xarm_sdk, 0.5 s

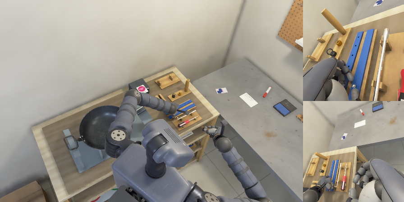R 515 -3 302, 11 87 -48, 84 -34 -42, 4, tips 18 33 106, 18 61 108, 6 43 74, -10 41 66, -22 39 60. L 654 275 27, 0 0 -100, -93 -37 0, 8, tips 18 -30 106, 18 -64 108, 6 -43 74, -10 -40 66, -21 -39 59. Base. Camera -274 -214 1478, 50 37 -78, 62 -78 2
right.set_servo_cartesian([515.0, -2.8, 302.1, -138.8, -50.3, 34.2])
right.set_gripper_position(36)
right.move_thumb(17.6, 33.4, 106.2)
right.move_index(17.8, 61.4, 108.3)
right.move_middle(6.2, 43.4, 73.9)
right.move_ring(-10.1, 40.5, 65.9)
right.move_little(-21.7, 38.8, 59.6)
left.set_servo_cartesian([653.6, 275.3, 26.6, 179.9, 0.0, -68.2])
left.set_gripper_position(75)
left.move_thumb(17.8, -30.3, 106.1)
left.move_index(18.0, -63.9, 108.1)
left.move_middle(6.1, -43.5, 74.3)
left.move_ring(-9.9, -40.0, 65.7)
left.move_little(-21.0, -38.9, 59.1)
base.move(0.0, 0.0, 0.0)

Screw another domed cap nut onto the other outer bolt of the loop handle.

right.set_servo_cartesian([515.1, -3.0, 302.0, -138.7, -50.3, 34.2])
right.set_gripper_position(35)
right.move_thumb(17.5, 33.3, 106.2)
right.move_index(18.4, 60.8, 107.7)
right.move_middle(5.8, 43.5, 73.2)
right.move_ring(-10.3, 40.4, 65.1)
right.move_little(-21.2, 39.3, 59.3)
left.set_servo_cartesian([653.4, 275.8, 25.0, 179.9, 0.0, -68.2])
left.set_gripper_position(80)
left.move_thumb(17.8, -30.1, 106.2)
left.move_index(17.1, -64.7, 107.7)
left.move_middle(6.1, -43.5, 74.4)
left.move_ring(-10.0, -40.0, 65.3)
left.move_little(-21.4, -39.0, 58.9)
